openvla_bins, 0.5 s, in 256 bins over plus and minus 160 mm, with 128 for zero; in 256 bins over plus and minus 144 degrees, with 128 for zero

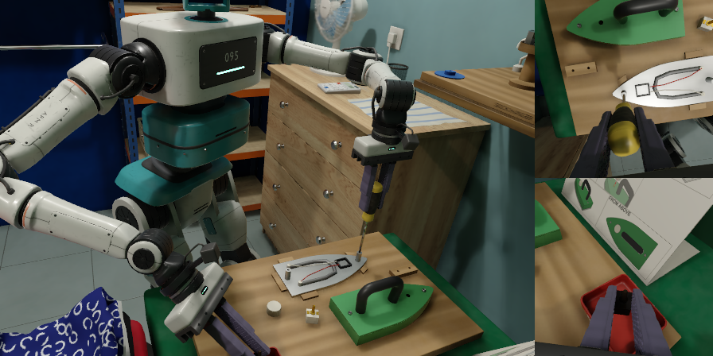R -16 307 691, 68 73 12, -33 44 -83, 21. L 241 59 937, -7 87 49, -92 13 -36, 29. Base. Camera 1395, 7 -87 -49

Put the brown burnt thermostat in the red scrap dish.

127 144 134 128 128 128 2 128 128 128 128 128 128 0 128 128 128
